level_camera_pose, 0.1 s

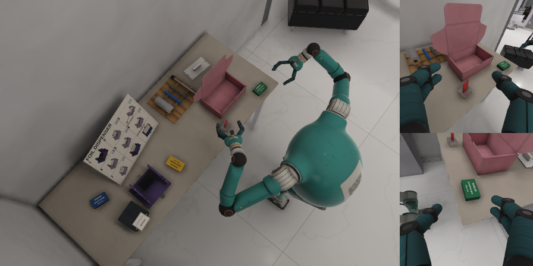R 435 1872 1006, -68 65 -34, -55 -15 82, 88, tips 0 -53 146, 12 52 147, -12 52 147. L 118 1751 653, -17 39 91, 98 -4 19, 92, tips 0 55 145, 12 -53 147, -12 -53 147. Base. Camera 1981, -2 94 33, 100 2 0
R609968501432565466445485582088t500500500i500500500m500500500 L529938413483539591598496519092t500500500i500500500m500500500 B500500500

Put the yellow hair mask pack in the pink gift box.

R594973499445572459433491574088 L516945405469549581592495538092i500499500m500499500
